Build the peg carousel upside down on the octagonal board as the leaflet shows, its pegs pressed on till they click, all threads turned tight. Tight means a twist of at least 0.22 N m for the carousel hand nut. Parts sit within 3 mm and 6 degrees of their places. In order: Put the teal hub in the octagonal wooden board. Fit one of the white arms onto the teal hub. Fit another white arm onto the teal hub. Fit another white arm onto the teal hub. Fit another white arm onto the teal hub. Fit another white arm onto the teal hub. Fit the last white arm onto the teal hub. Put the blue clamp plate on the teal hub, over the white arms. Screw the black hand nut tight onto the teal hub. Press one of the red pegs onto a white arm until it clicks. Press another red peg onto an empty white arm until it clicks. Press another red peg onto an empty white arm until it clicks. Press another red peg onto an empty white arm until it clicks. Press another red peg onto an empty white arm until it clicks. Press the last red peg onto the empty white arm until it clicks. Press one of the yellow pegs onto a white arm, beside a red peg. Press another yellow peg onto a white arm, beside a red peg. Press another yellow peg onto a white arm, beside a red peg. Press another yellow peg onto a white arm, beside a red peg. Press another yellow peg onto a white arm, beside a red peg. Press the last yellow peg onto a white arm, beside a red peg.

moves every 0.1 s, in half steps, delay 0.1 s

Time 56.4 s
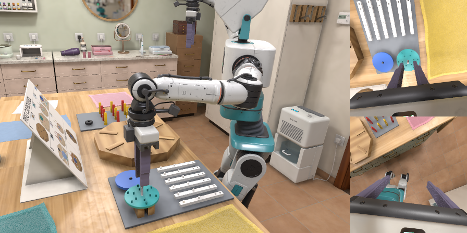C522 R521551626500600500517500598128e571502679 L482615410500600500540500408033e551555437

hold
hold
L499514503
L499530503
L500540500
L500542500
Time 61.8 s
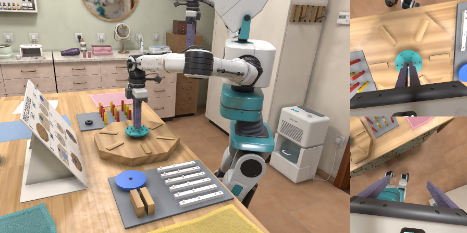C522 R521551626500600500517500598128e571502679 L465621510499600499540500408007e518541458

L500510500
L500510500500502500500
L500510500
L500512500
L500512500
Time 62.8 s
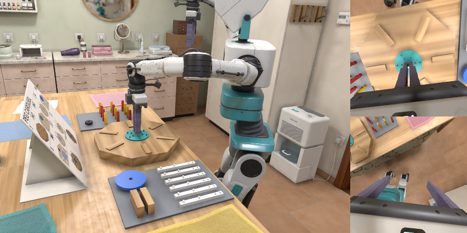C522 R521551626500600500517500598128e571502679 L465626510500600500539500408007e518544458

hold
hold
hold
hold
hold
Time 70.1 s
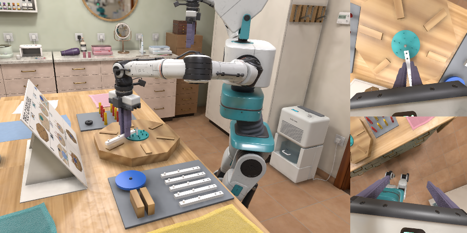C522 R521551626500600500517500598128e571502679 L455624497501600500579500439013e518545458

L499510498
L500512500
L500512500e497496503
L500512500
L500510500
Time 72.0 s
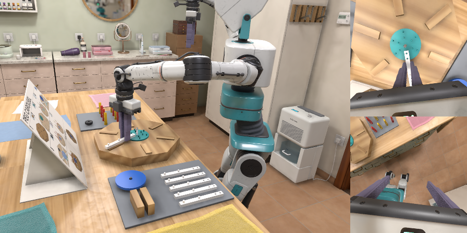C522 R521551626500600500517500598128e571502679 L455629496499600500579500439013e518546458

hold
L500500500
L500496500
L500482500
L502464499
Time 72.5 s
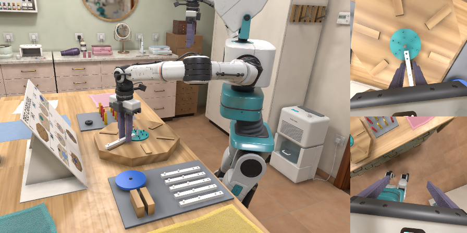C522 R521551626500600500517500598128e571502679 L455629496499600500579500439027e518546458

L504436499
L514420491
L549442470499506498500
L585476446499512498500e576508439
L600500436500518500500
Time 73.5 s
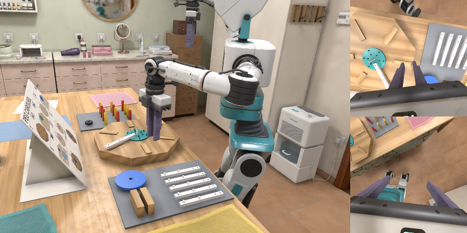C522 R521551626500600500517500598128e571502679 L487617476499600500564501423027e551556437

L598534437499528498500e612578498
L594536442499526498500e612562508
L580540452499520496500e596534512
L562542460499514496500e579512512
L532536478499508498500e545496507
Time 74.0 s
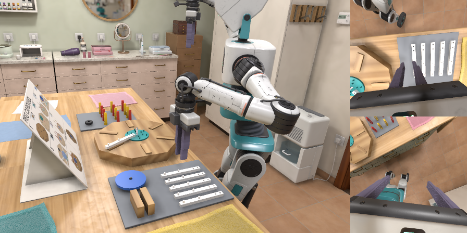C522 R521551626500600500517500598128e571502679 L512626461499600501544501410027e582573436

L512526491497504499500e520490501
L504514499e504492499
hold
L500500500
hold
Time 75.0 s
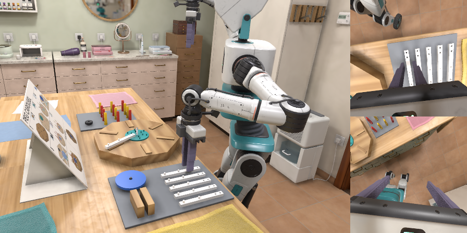C522 R521551626500600500517500598128e571502679 L516635458500600500540500409027e588572437

L498520501
L498510501501500502473
L500504500
hold
hold
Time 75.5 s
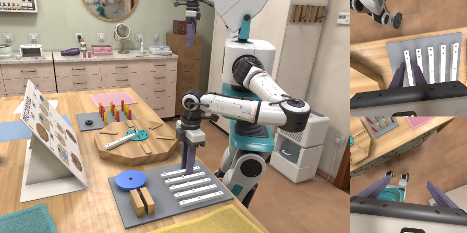C522 R521551626500600500517500598128e571502679 L516638458499600500540500409023e588571437

hold
hold
L500496500
L498484501
L492470507500502500500
L469454526500506500500
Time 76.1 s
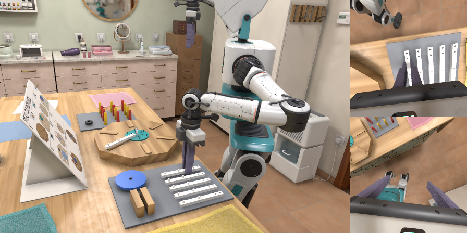C522 R521551626500600500517500598128e571502679 L516637458500600500540500409013e589571437

L444448544499510498500e420482484
L424452560501516497500
L412458568502522499500
L410464573500524500500
L408466574501524502500
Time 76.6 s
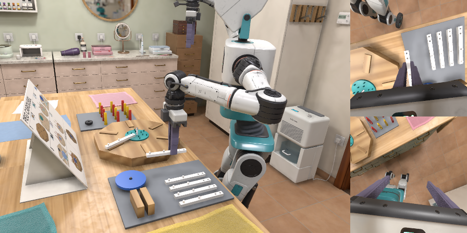C522 R521551626500600500517500598128e571502679 L500624470501600500529500404013e565563434

L408470574501526502500
L408472574501526502500
L406472575501526502500e400452551
L406474575501526502500e404452563
L406476575501524502500
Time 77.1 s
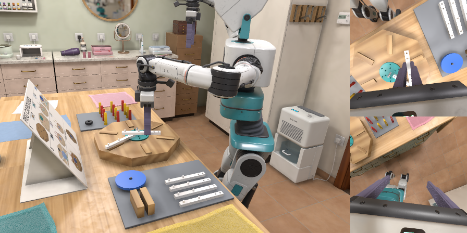C522 R521551626500600500517500598128e571502679 L475616491501600500505500400013e534549445

L408482574501522502500
L407492572501516502500
L416508567501510502500
L449542540501506502500
L483564512e486520514
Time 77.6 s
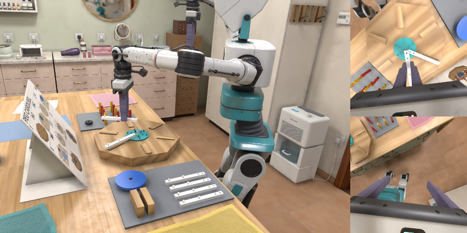C522 R521551626500600500517500598128e571502679 L451613511501600500488500401013e511543467

L499556496
L501534497
L502516499
hold
L499500498
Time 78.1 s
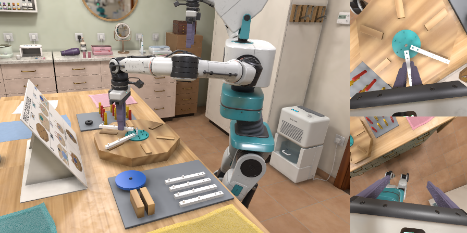C522 R521551626500600500517500598128e571502679 L449624512500600500487500401013e509547469

hold
hold
L499504498
L499508496498498501500
L499512496
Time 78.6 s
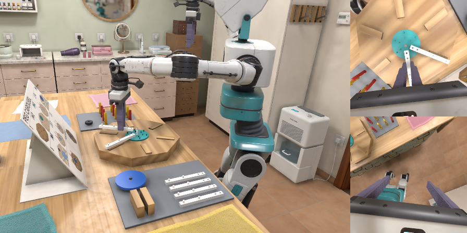C522 R521551626500600500517500598128e571502679 L448625512500600500487500401013e509547468

L500512500
L500512500
L500512500
L500512500
L500510500
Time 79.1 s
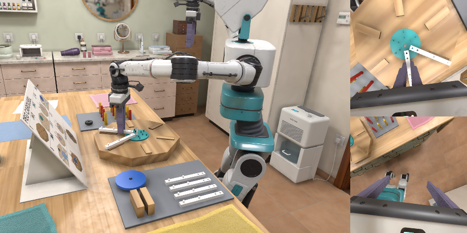C522 R521551626500600500517500598128e571502679 L448628512500600499488499401013e508548469

L502512499
L502516499
hold
L500502500500500500500
hold
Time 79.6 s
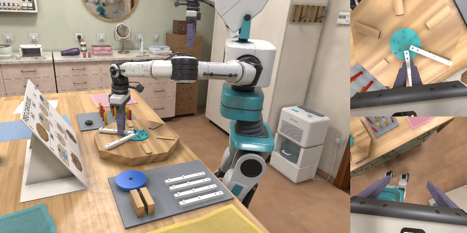C522 R521551626500600500517500598128e571502679 L448629512499600500488500401013e508549469

hold
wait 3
L502502499500500500514
hold
hold
hold
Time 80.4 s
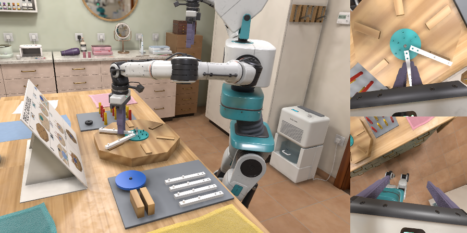C522 R521551626500600500517500598128e571502679 L448629512499600500488500401013e508549468

hold
hold
L500492500
L500480500
L500458500
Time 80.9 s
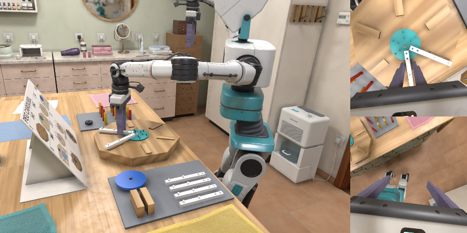C522 R521551626500600500517500598128e571502679 L448628512499600500488500401027e509549468

L501428497
L519424482
L552450456500496500500
L577480432499490498500e570496423
L587498424499484498500e578506423
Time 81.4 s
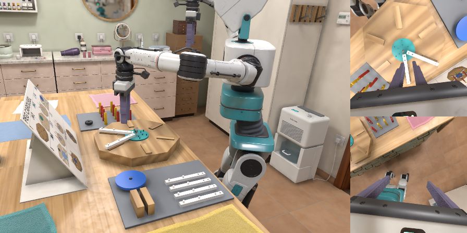C522 R521551626500600500517500598128e571502679 L456613505499600500490499400027e514544462

L589508423499480498500e584520427
L590514425501480497500e592534430
L589516423501480497500e595538440
L587518424499478498500
L588520426499478498500
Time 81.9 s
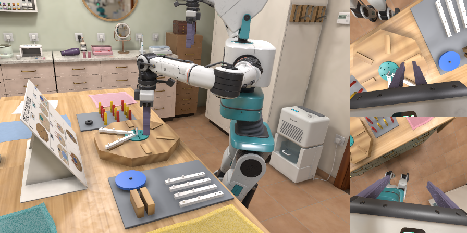C522 R521551626500600500517500598128e571502679 L480616484499600500508500400027e538550442

L588520426499480498500
L588520426499480498500
L588524426499480498500
L586526426499480498500e609554501
L586528426499480498500e609552512
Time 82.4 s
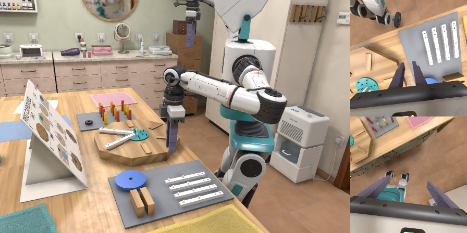C522 R521551626500600500517500598128e571502679 L503621464499600500527500404027e569565434

L578532433499480498500e602528516
L565534444499484498500e581508517
L545532460499490498500
L522528479
L508522493
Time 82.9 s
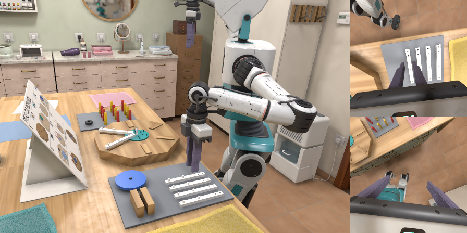C522 R521551626500600500517500598128e571502679 L520630449500600501540501409027e593572438

hold
hold
hold
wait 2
L498500501
hold
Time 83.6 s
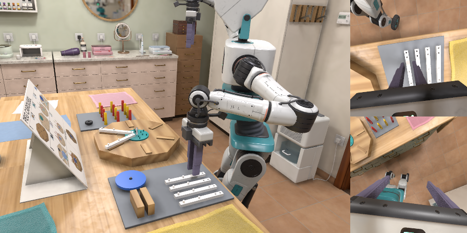C522 R521551626500600500517500598128e571502679 L521632449500600500540500408027e595572439

L498500501
hold
hold
L501510502
L499518503
L498524501
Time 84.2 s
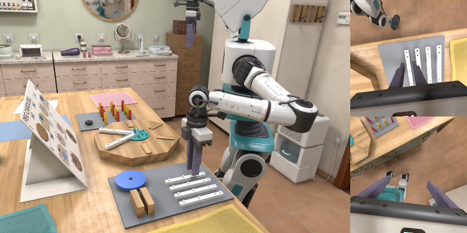C522 R521551626500600500517500598128e571502679 L520633449500600500540500408027e594572438

L498524501
L500520500
L500512500500500500473
hold
L500502500
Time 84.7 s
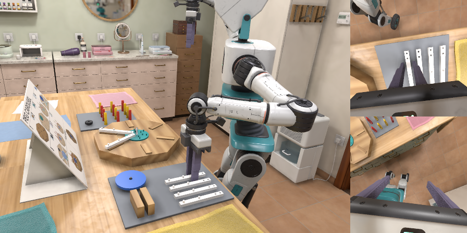C522 R521551626500600500517500598128e571502679 L520638450500600500540500408027e594572438

hold
hold
hold
L500498500
L500488500e501510502
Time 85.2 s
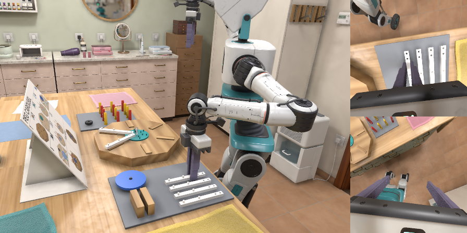C522 R521551626500600500517500598128e571502679 L520638450500600500540500408013e594572438

L497476503500498500500e496506499
L481462518500490500500e476496492
L464454535500478500500e452488485
L446458550500460500500e426482482
L435466560500444500500e413474483
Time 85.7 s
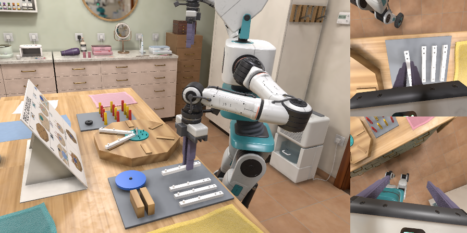C522 R521551626500600500517500598128e571502679 L515629455500600500551500414013e589571437

L430474564500436500500e402464487
L428480566501432502500e404462494
L428484566501430502500
L426482565501430502500
L428488566503430501500
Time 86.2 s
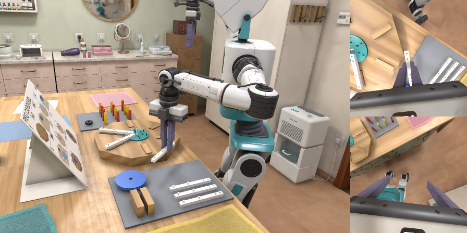C522 R521551626500600500517500598128e571502679 L496623472501600499591499460013e563562435

L428488566503428501500
L428490565501428502500
L430496564501432502500e416464539
L439504556501444502500
L452510543501458502500
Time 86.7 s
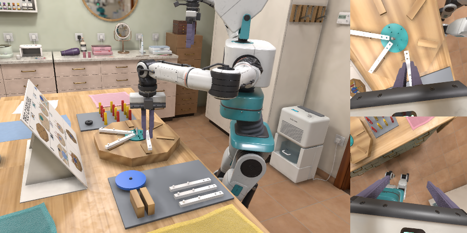C522 R521551626500600500517500598128e571502679 L476621490501600500597499523013e537551443

L471516525501474502500
L489518510
L499512503501498502500
L500504500
hold
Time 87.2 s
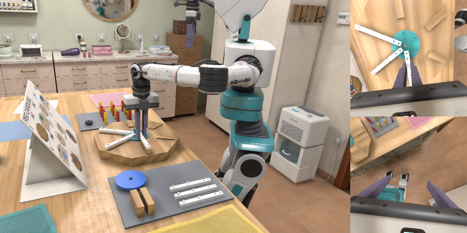C522 R521551626500600500517500598128e571502679 L471625495500600500592500538013e529549448

hold
L502502499
L502504499499498498500
L502508499
L502510499
L502512499
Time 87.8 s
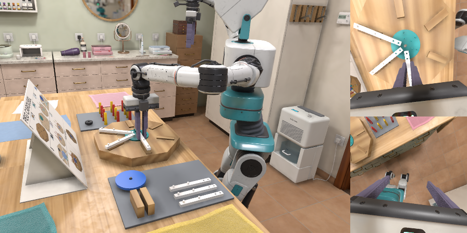C522 R521551626500600500517500598128e571502679 L471626495501600500592499539013e529550448

L500512500
L500512500
L500512500
L500512500
L500512500
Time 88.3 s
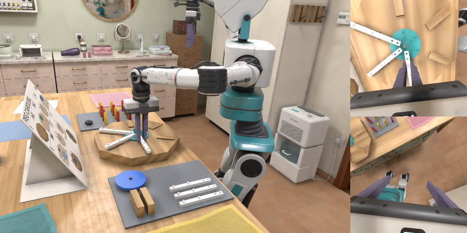C522 R521551626500600500517500598128e571502679 L471629495501600500592499539013e529550448

L500514500
L500502500
hold
hold
hold
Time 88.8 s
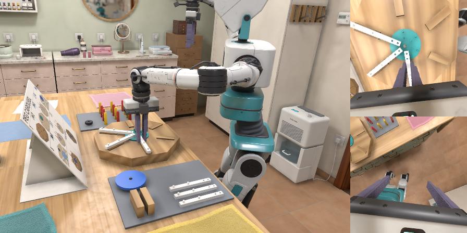C522 R521551626500600500517500598128e571502679 L471629495501600500592499539013e529551448

hold
hold
L500502500500500500514
hold
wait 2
L500496500
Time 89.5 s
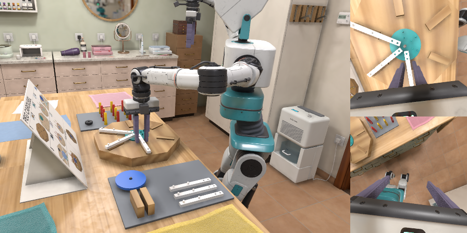C522 R521551626500600500517500598128e571502679 L471629495501600500592500539027e529551448

L500484500
L501468497
L504446494
L516432486500504500500
L541450460500518500500
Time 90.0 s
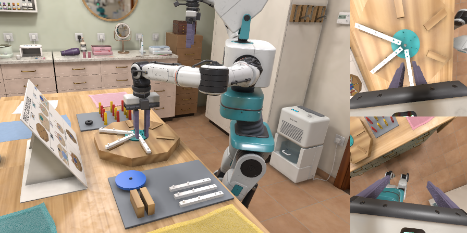C522 R521551626500600500517500598128e571502679 L472622494500600500592500539027e530549447

L562478435500534500500
L573500425500550500500
L573510425499562498500
L573514425499566498500
L573516427499566498500
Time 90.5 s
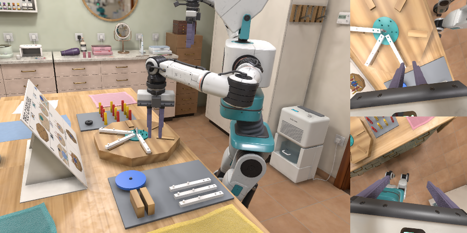C522 R521551626500600500517500598128e571502679 L487616478500600500600500504027e550556437

L575518424497568499500e597552490
L573518425497568499500e593550498
L571518427499568498500
L573518427499568498500e595520510
L571522427499566498500e597500514
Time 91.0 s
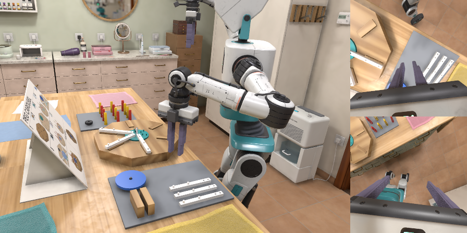C522 R521551626500600500517500598128e571502679 L507621458500600500583500444027e577569435

L568526430497564499500e585496518
L556532443497554499500
L540536458499540498500
L520534478500522500500
L506526494
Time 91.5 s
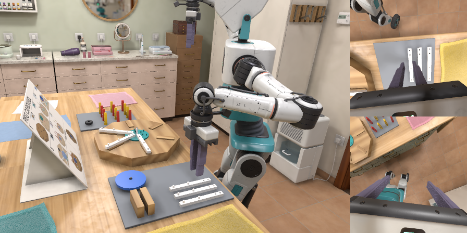C522 R521551626500600500517500598128e571502679 L523629441500600501544500410027e598570439

L502512499
hold
L500500500
hold
L498502501
L498510501
